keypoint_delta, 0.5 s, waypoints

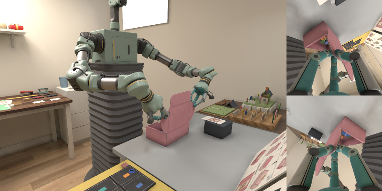R 91 266 737, 49 70 51, -72 0 69, 1, tips 0 -10 147, 6 5 146, -6 5 146. L 289 267 938, -51 71 -49, 70 0 -72, 1, tips 0 9 147, 6 -5 146, -7 -5 146. Base. Camera 1236, 0 22 97, 100 -1 0

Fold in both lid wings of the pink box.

R465499552531500444548500445t500509495i492493494m510494494 L448499533556500472555500455t500490495i492507494m509506495 B500500500
